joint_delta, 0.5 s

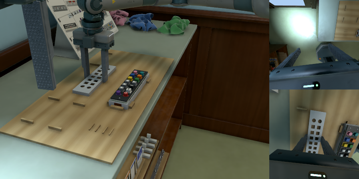R joints 82 47 -85 92 -96 89 -37, 651 -318 23, 0 0 -100, -99 15 0, 59. L joints 112 48 -87 108 -70 103 -117, 540 260 283, 0 0 -100, 0 -100 0, 128. Torso joints 600. Base. Camera 358 489 459, 16 -85 -50, -98 -19 1

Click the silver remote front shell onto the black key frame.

R526504511508518528503490 B500500500
